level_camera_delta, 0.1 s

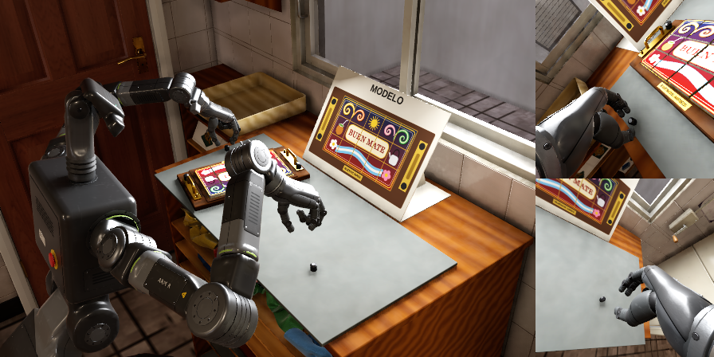R 21 777 1002, 0 100 0, 97 0 26, 29, tips 15 25 124, 24 69 125, 6 69 125, -10 40 66, -21 39 59. L -195 886 1594, 0 100 0, -97 0 -26, 30, tips 15 -24 124, 23 -69 125, 7 -69 125, -10 -40 66, -22 -40 59. Base. Camera 1811, -4 54 84, 100 7 0

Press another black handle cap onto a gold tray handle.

R500500500500500500499t500501500i500500500m500500500r500500500l500500500 L504513500500500500490t500494499i500502499m500503499r500500499l500500499 B500500500
